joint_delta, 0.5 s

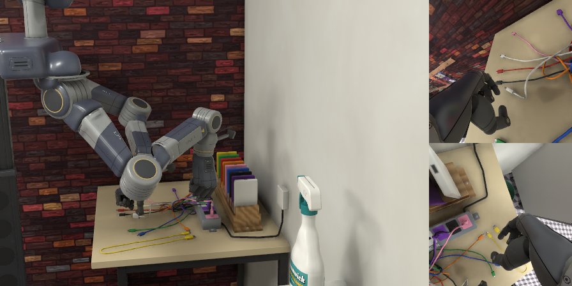R joints 46 52 -69 90 55 -112 104, 446 -192 141, -28 59 -76, 18 -75 -64, 17, tips 15 25 124, 15 69 125, 7 44 74, -10 40 66, -21 40 59. L joints -20 62 -101 66 -100 108 20, 289 -21 32, -1 6 -100, 29 -95 -6, 13, tips 17 -27 106, 17 -67 108, 6 -43 74, -10 -40 66, -21 -39 60. Torso joints 645. Base. Camera -71 -1752 739, 34 91 -26, 94 -35 -1

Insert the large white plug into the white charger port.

R507587415481629619219489t500506500i500495500m500500500r500500500l499500500 L530566366675431420363501i500500500m500500500r500500499l500500500 B500500500
